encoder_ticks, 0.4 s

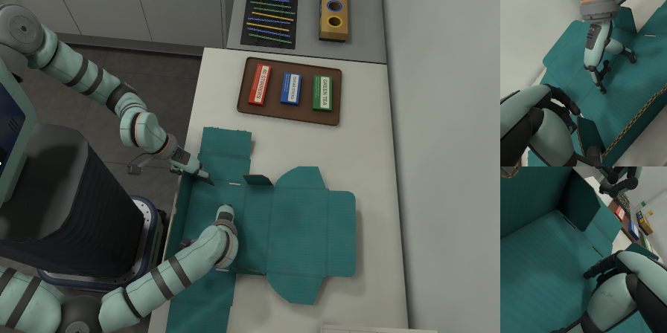R joints 62 29 -49 66 106 -74 -30, 558 -43 13, 0 2 -100, 10 99 2, 54, tips 15 -7 102, 13 83 106, 5 37 62. L joints 37 11 -30 118 51 -130 83, 462 50 86, 0 -1 -100, -99 13 -1, 30, tips 12 -10 91, 13 -70 91, 5 -36 66. Torso joints 230. Base. Camera 623 -301 941, -1 42 -91, 99 10 3
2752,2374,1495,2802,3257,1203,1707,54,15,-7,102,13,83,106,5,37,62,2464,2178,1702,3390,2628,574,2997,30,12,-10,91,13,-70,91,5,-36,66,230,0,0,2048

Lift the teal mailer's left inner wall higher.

2752,2370,1490,2792,3250,1203,1705,39,17,-6,102,13,74,107,5,37,62,2454,2296,1770,3423,2725,776,2762,31,13,-9,91,13,-70,91,5,-36,62,230,0,0,2048
